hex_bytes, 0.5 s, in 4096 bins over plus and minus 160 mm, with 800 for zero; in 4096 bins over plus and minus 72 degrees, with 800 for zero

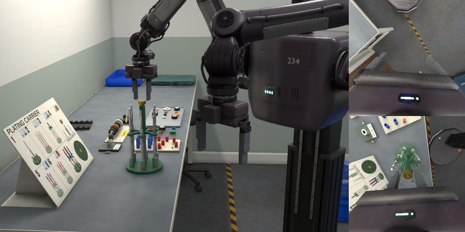R -127 371 1539, 0 100 0, 96 0 -29, 40. L 102 345 887, 0 100 0, 70 0 -72, 110. Base. Camera 659, 0 28 96, 100 1 0

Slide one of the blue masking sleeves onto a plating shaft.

C616F09CF7F87FB66CC328047F97FE800800800000800800800
